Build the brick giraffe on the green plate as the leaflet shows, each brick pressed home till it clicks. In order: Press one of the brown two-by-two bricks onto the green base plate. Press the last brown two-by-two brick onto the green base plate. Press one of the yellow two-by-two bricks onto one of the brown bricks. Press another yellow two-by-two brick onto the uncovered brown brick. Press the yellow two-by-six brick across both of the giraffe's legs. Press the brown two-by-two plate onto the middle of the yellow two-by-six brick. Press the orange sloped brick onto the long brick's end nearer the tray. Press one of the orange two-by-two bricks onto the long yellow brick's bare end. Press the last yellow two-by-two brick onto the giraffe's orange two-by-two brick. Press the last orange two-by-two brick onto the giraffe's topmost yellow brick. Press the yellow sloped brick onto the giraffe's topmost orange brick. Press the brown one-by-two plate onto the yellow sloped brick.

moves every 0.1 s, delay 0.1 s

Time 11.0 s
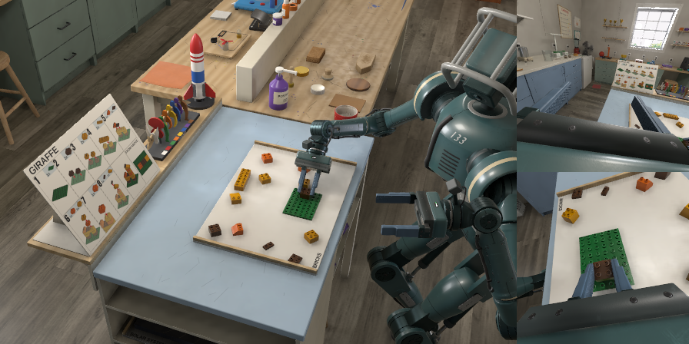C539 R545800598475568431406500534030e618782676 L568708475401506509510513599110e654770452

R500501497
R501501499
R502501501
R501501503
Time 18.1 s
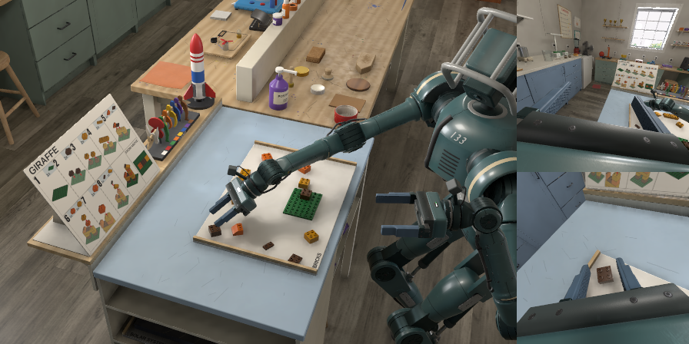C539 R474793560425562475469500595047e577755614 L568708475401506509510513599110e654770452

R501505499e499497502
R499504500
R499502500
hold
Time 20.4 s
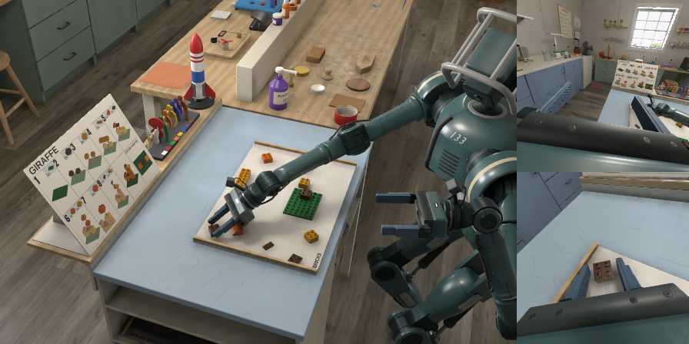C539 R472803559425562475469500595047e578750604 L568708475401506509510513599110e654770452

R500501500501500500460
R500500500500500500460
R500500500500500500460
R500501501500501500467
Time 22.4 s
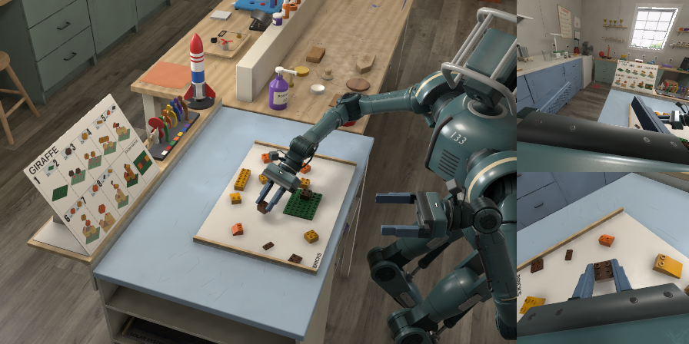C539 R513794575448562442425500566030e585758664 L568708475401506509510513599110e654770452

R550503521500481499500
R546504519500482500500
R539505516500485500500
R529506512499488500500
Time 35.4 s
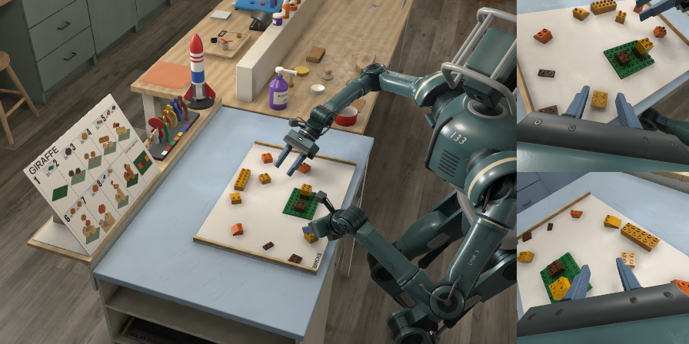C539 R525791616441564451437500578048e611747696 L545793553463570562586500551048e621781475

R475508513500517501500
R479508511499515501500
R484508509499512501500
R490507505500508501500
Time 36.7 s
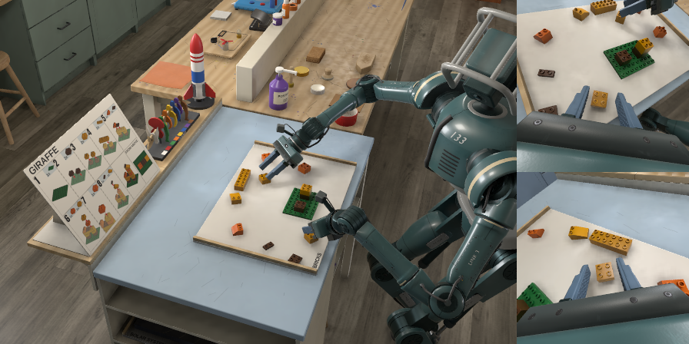C539 R512798621428563471462500593048e605754689 L545793553463570562586500551048e621781476

R498512499500500499500
R499508499
R499505500
hold
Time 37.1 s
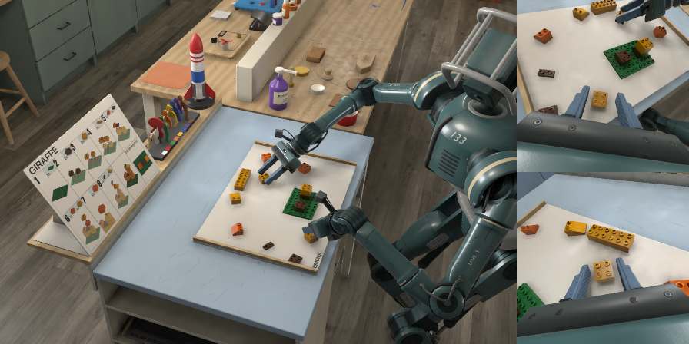C539 R511803621429564471462501593048e604757687 L545793553463570562586500551048e621781476

hold
R500500500500500500460
R500500500500500500460
R500500500500500500460
R500500500500500500462
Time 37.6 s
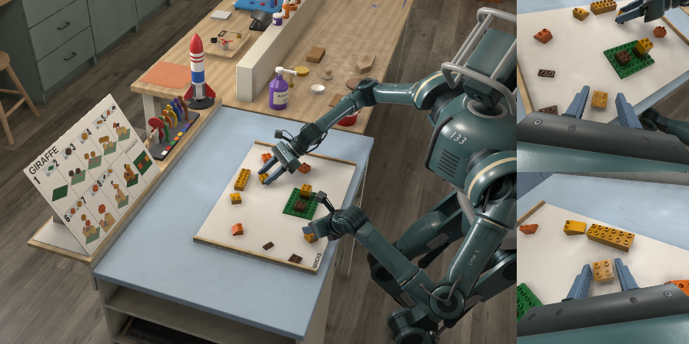C539 R511803621429564471462501593038e604757687 L545793553463570562586500551048e621781475

hold
hold
R501499500
R502492499
R504484497500498500500
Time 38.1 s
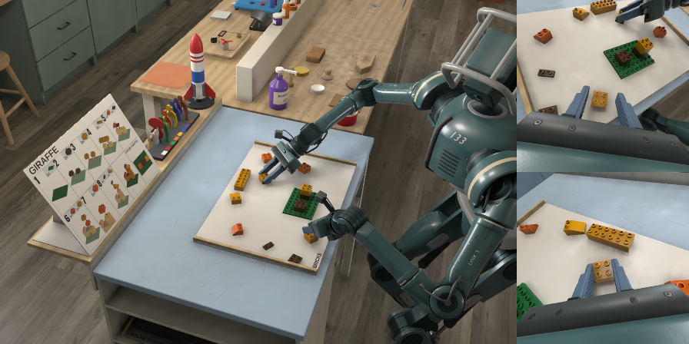C539 R511803621429564471462501593031e604757687 L545793553463570562586500551048e621781476

R509479491500493500500
R516480485500487500500
R522484480500482500500
R525488477500480500500
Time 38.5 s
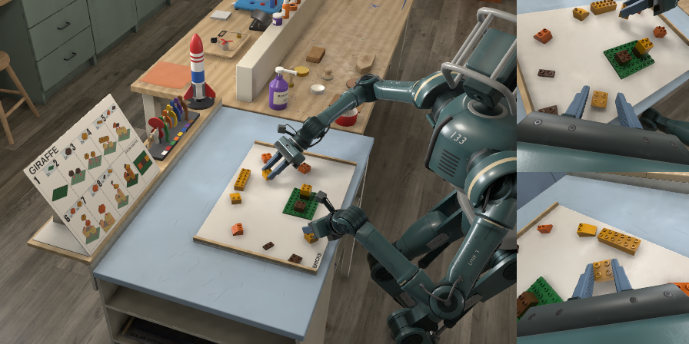C539 R515796617432564464454501589031e605753690 L545793553463570562586500551048e621781476

R527491475500480500500
R528492475500480500500
R528492476500479500500
R527492477500479499500e498490502
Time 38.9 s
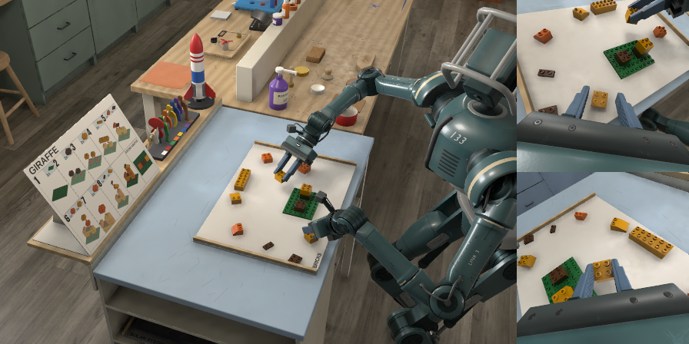C539 R526791607444563446431500572031e606749692 L545793553463570562586500551048e621781476

R528492476500480500500e496491500
R527493477500481500500e496497498
R523497480500483500500e496501497
R518499483500486499500
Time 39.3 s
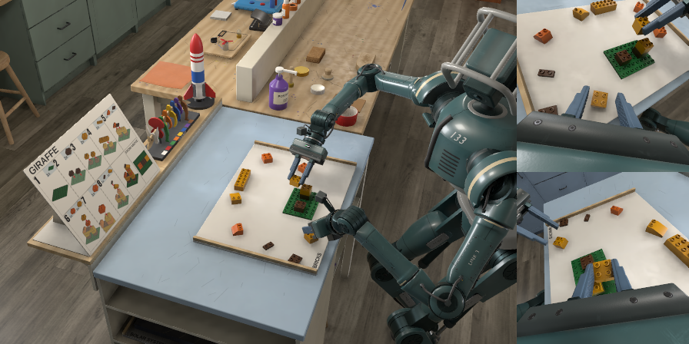C539 R538788598462563433413501549031e605746692 L545793553463570562586500551048e621781476

R512502488500490500500
R506504493500493500500
R503504497
hold
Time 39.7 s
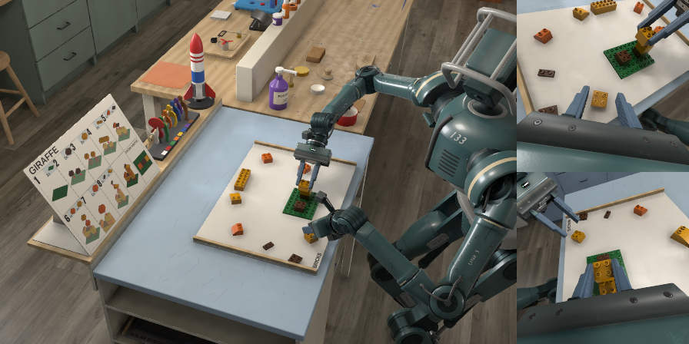C539 R543788592473563427406501535031e603747691 L545793553463570562586500551048e621781476

hold
hold
R497502494
R495505487
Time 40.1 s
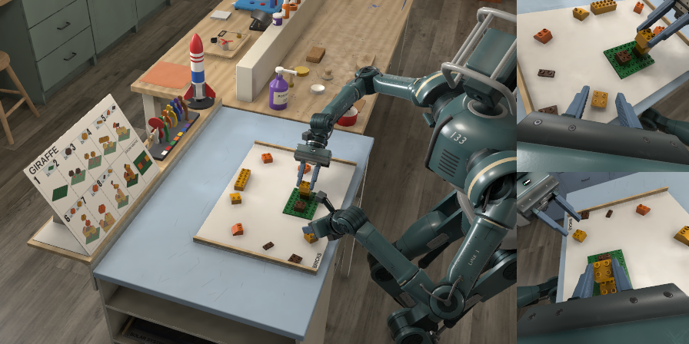C539 R543789592474563427406501534031e603747691 L545793553463570562586500551048e621781476

R493510481
R493513480
R494513485
R496511491
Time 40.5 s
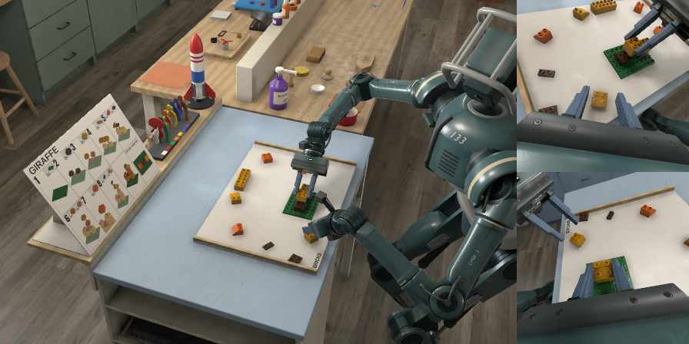C539 R540793584474563427406501534031e599750686 L545793553463570562586500551048e621781476

R498507497
R498504500
R498502499
R499501497501500500500
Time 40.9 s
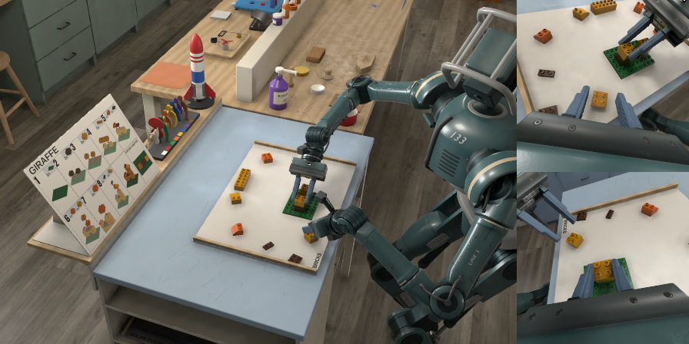C539 R539796583474563427406501534031e597752683 L545793553463570562586500551048e621781476

R501501498
R502501499
R502501501
R501502502
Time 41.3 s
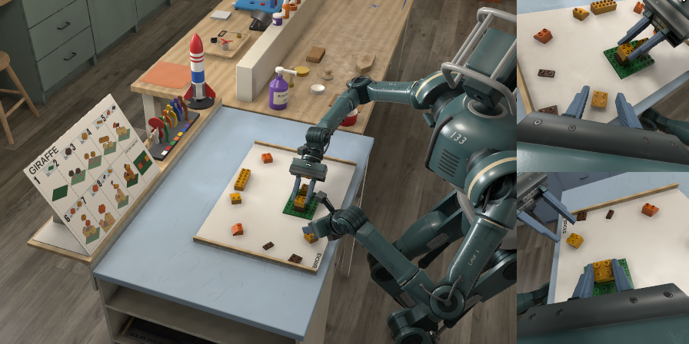C539 R540796582474564428406501535031e597752683 L545793553463570562586500551048e621781476

R500505502
R499509501501500500500
R499511500
R499513501502500499500
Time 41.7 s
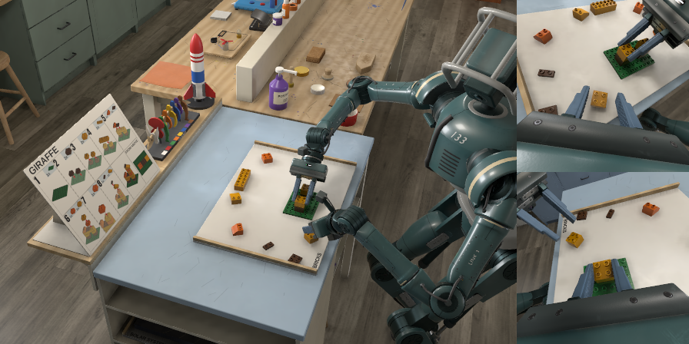C539 R540797583474563427406500534031e597752683 L545792553463570562586500551048e621781475

hold
hold
R500507501
R500503500501500500500
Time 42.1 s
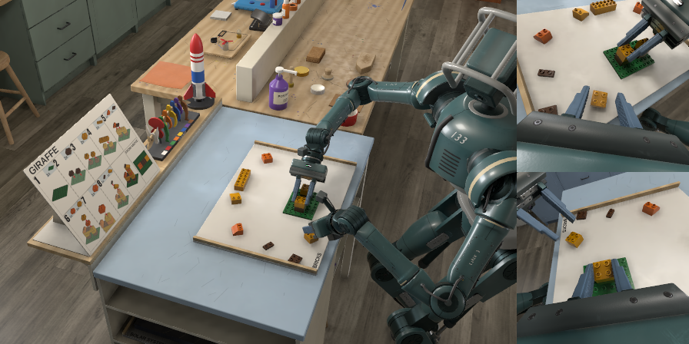C539 R540797583474563427406501534031e597753683 L545793553463570562586500551048e621781476

R500502500
R499500500500500500517
hold
hold
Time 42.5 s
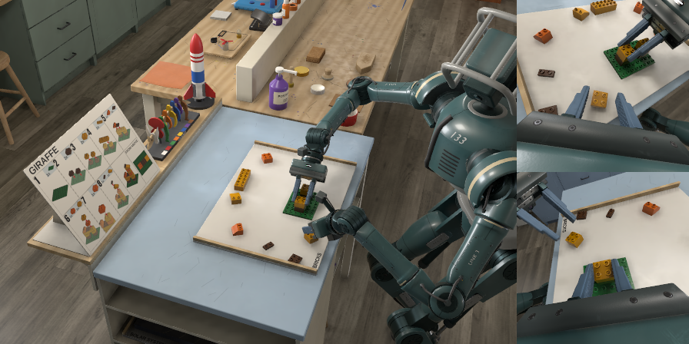C539 R540797583474563427406501534035e597753683 L545793553463570562586500551048e621781476

hold
R500498500
R501492502
R501483505
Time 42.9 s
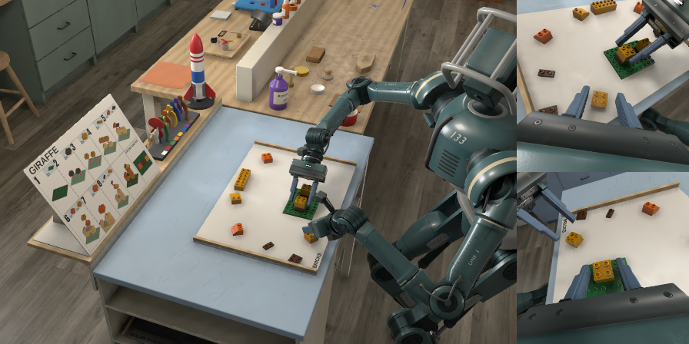C539 R540796583474563427406501534048e597753683 L545793553463570562586500551048e621781475

R498470511501500500500
R493463518502499499500
R481469526502498499500
R468484532503498499500
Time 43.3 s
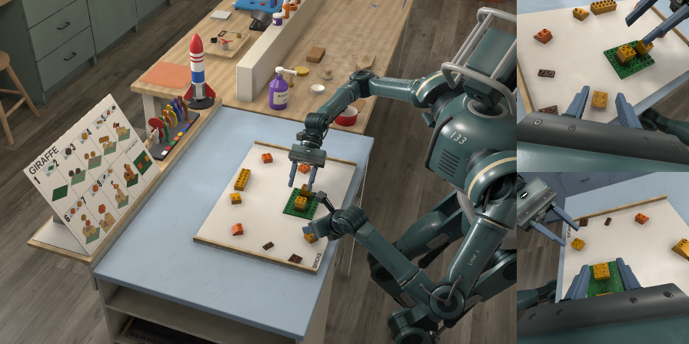C539 R538784588475565428406500533048e598748686 L545793553463570562586500551048e621781476

R458499535503498499500
R456510533503497499500
R455516533504497499500
R455517533504498500500
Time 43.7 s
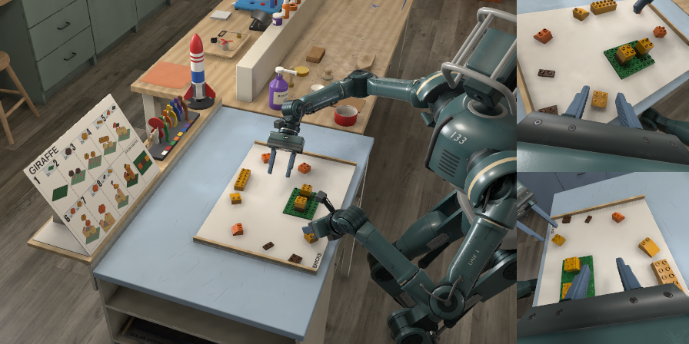C539 R521784602479568430404501530048e595747684 L545793553463570562586500551048e621781476

R455517533504499500500
R457517532504499500500
R462515527503498499500
R468514522503499500500
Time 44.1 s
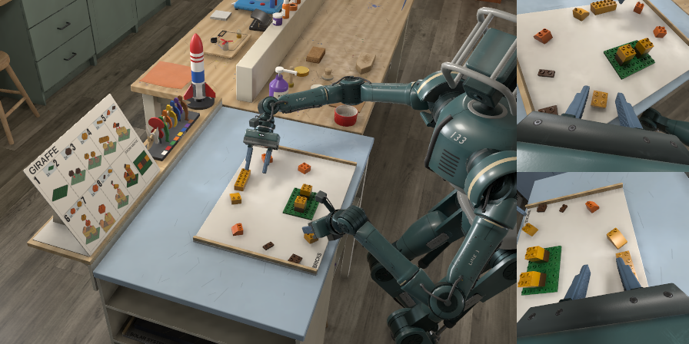C539 R503791616481572433404500527048e587748673 L545793553463570562586500551048e621781476

R479512514
R487510508502500500500
R493506503
hold
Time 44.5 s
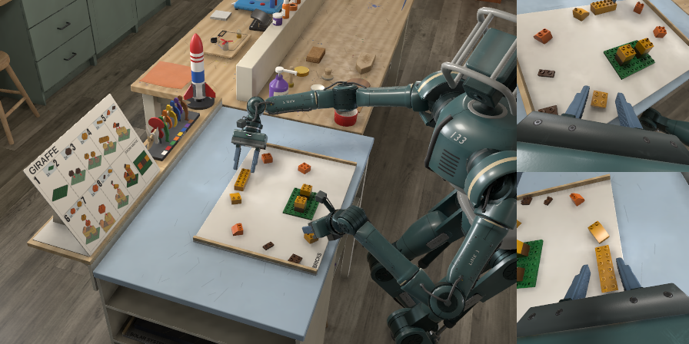C539 R495796621483573434403500525048e579746661 L545793553463570562586500551048e621781476

hold
hold
hold
R500505498
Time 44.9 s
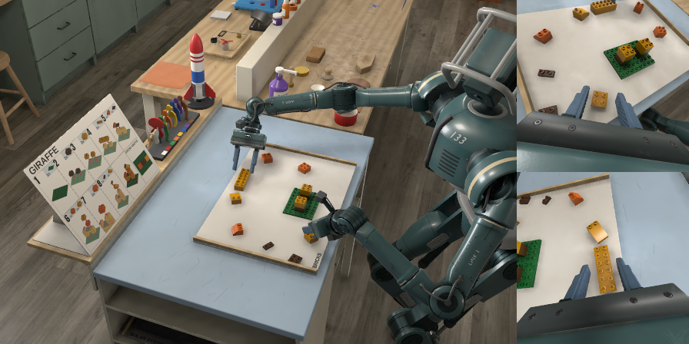C539 R495796621483573434403500526048e578746659 L545793553463570562586500551048e621781476

R499510495
R499514494
R498514495501500500500
R499512497
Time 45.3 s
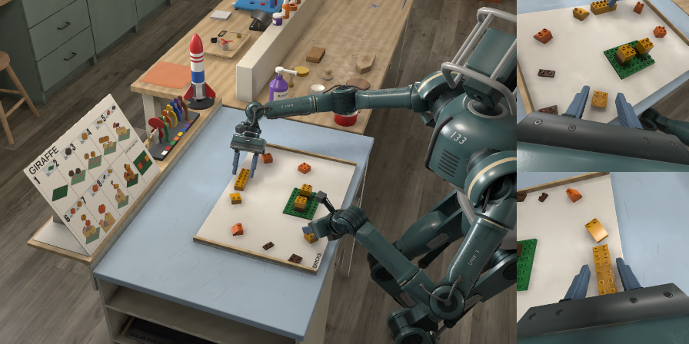C539 R494801619483573434403500526048e578747657 L545793553463570562586500551048e621781476

R499508499
R500505500
R500503500
hold
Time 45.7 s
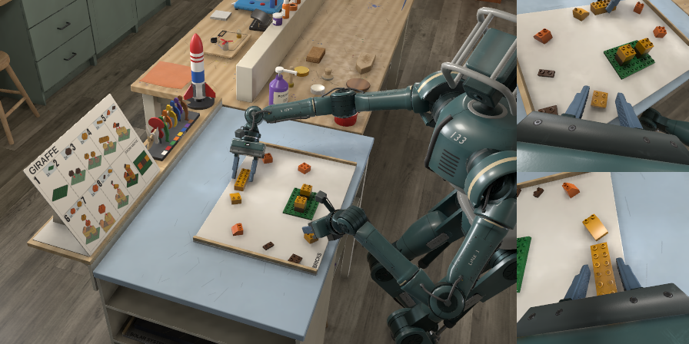C539 R494804619483574435403500526048e577748654 L545793553463570562586500551048e621781476

hold
hold
R500500500500500500460
R500500500500500500460
R500500500500500500460
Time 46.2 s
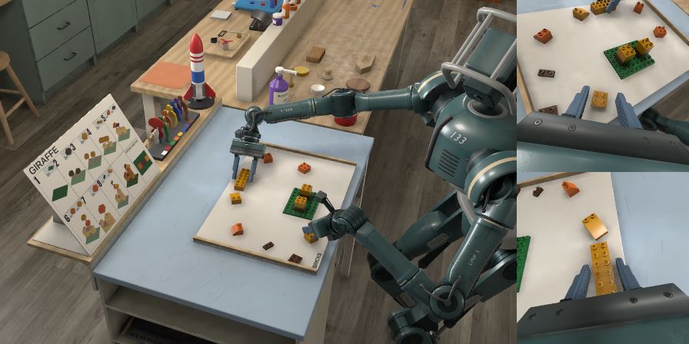C539 R494804619483574435403500526042e577749654 L545793553463570562586500551048e621781476

R500500500500500500467
hold
hold
R501496499
R503488498
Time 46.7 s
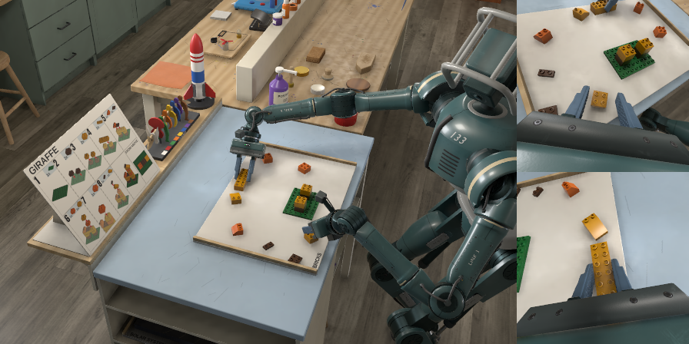C539 R494804619483574435403500526031e577749654 L545793553463570562586500551048e621781476

R509483497
R519482493500501500500
R528483490
R536485486499502500500
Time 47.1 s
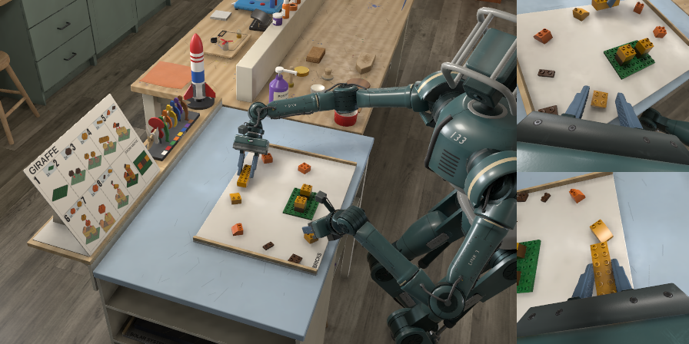C539 R498798617482574435404500526031e581748664 L545793553463570562586500551048e621781476

R545488481499502500500e527495541
R552490478499502499500
R554490478499502499500
R553490479
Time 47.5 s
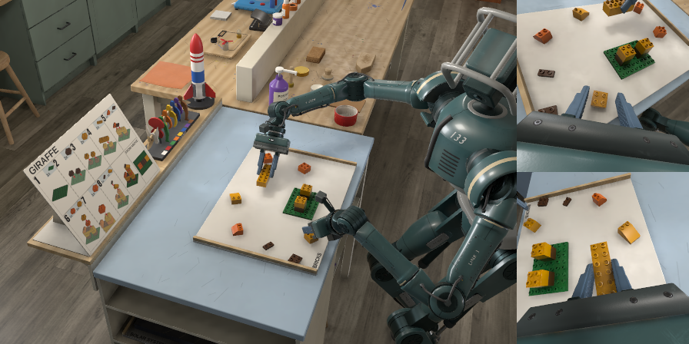C539 R515792610479574436405499530031e592747681 L545793553463570562586500551048e621781476

R552490479500502499500
R547492480500502499500
R539495482
R527500486499501500500
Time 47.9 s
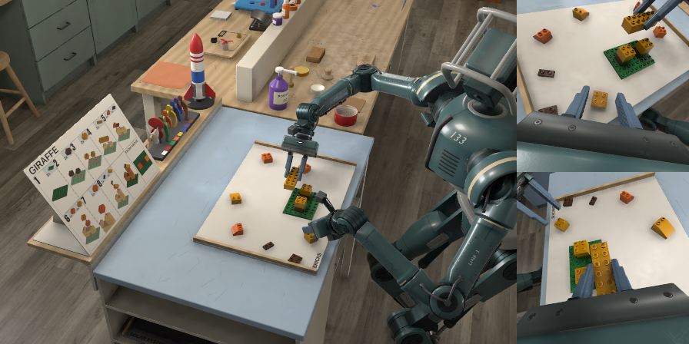C539 R537788602478574437406500534031e601744690 L545793553463570562586500551048e621781476

R517503490
R508503494
R503502498
hold
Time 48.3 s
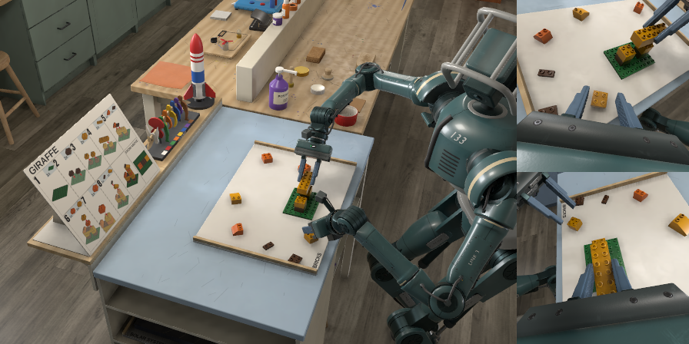C539 R545789597477574436406500535031e603744691 L545793553463570562586500551048e621781476

hold
R497501493
R495503485
R495504483501500499500
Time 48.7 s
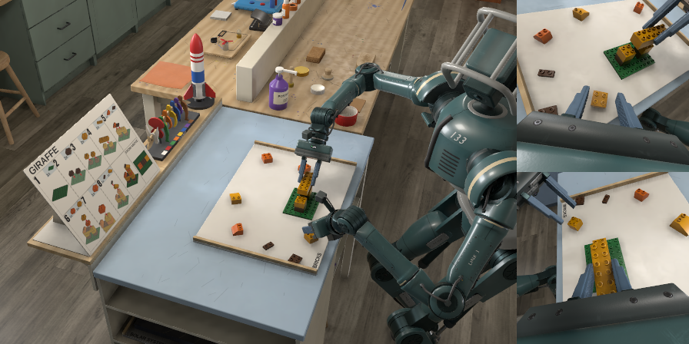C539 R545789597477574436406500534031e602744691 L545793553463570562586500551048e621781476

R496505488
R497504494500500500500
R498503498
R499502499
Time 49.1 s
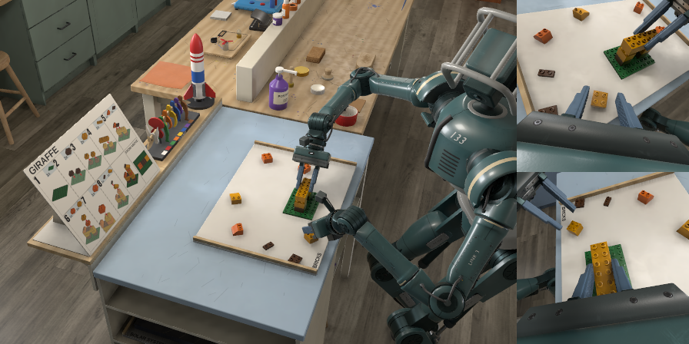C539 R543791591478574437406501534031e598746687 L545793553463570562586500551048e621781476

R499502498
R500502498
R501501499
R502501501
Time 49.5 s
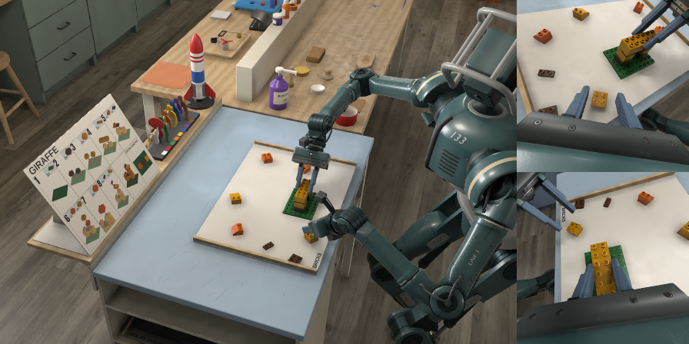C539 R542791591477574436406501534031e598746686 L545793553463570562586500551048e621781476

R501502502
R500507502
R499511501501500499500
R499515501502500499500
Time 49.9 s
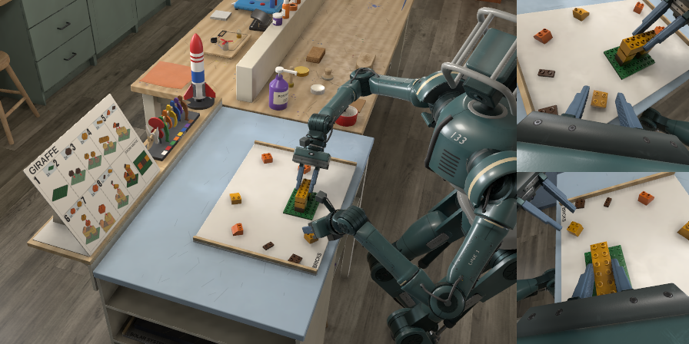C539 R543791591477574436406501534031e598746687 L545793553463570562586500551048e621781476

R499517501
R499517501
hold
R500511501503501499500
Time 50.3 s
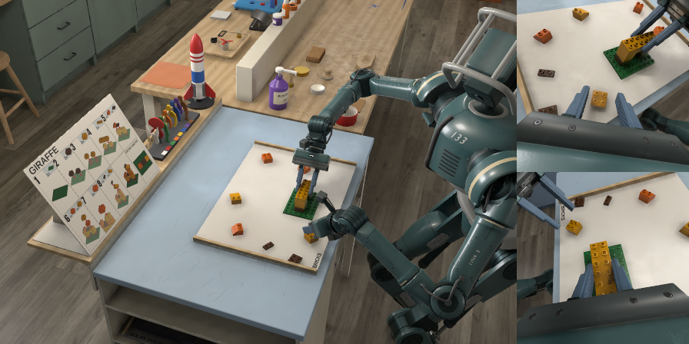C539 R543793591477574436406501534031e598747686 L545793553463570562586500551048e621781476

hold
hold
R500507501501500499500
R500504500
R500502500501500500500
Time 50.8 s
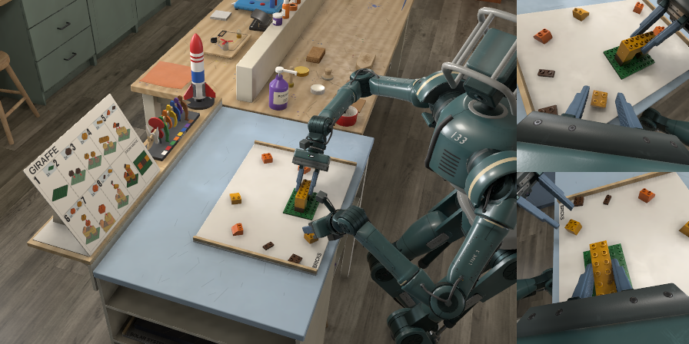C539 R543793591477574437406500534031e598747686 L545793553463570562586500551048e621781475

R500501500500500500517
R500500500
hold
hold
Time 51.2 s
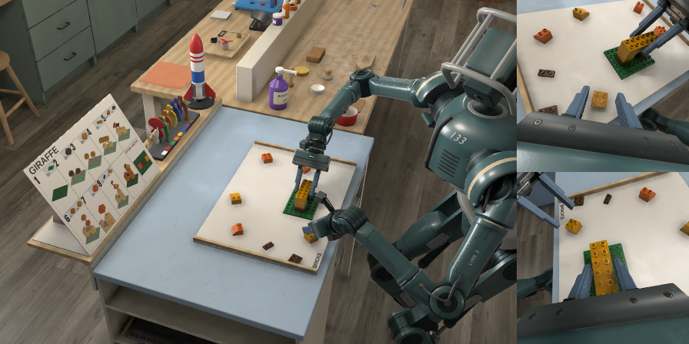C539 R543794591477574437406501534044e598747686 L545793553463570562586500551048e621781475

R500499500 L500500499
R501494503 L502498493
R502486505 L504496486e508499492
R503477500500501500500 L507492476501501500500e513496485
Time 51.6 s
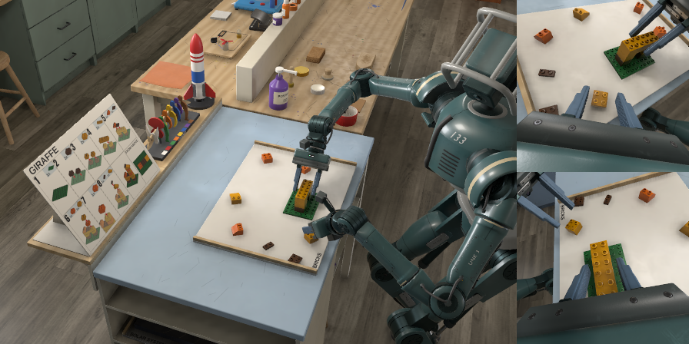C539 R543792591477574437406500534048e598747687 L545792552463570562586500551048e621781475

R503472490499502500491 L509489467501502500500e517492478
R499480472498503501500 L511487459501503501500
R495493456497504501500e475503474 L513486455501503501500
R492502448497504501500 L514484452502503501500
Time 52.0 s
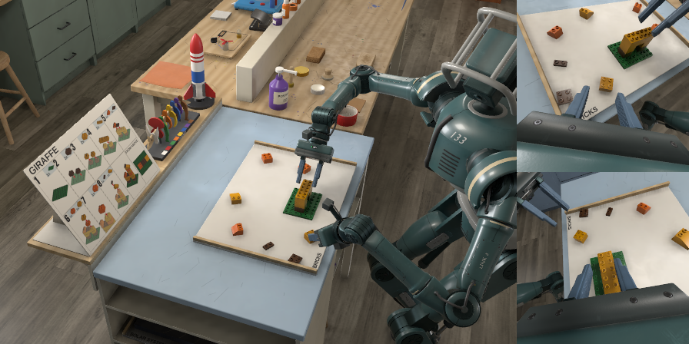C539 R544783587475573436407500537039e596744685 L549788539464569563587500549048e628778466

R491504447497505502500 L513484453502503500500
R492505448497505502500 L512485455501503500500
R492506448497505502500 L512486457501503501500
R492506448497505502500 L511489463
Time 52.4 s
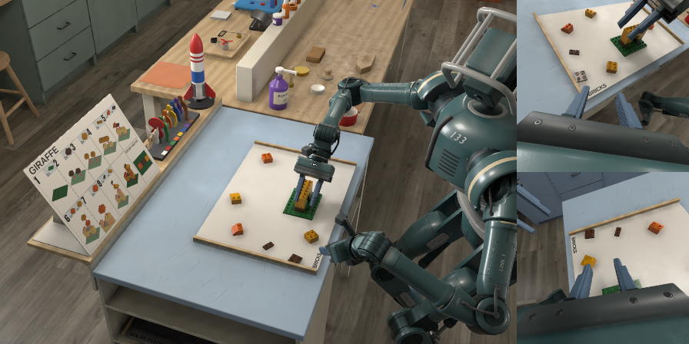C539 R540784565470570435410500543039e585748670 L554781520466567566589500545048e638770455

R492507449497505502500 L508493471501502500500e514492491
R492510452497505502500 L505498480
R492514456497505502500 L503501488
R493517465497504502500e498513467 L502501494
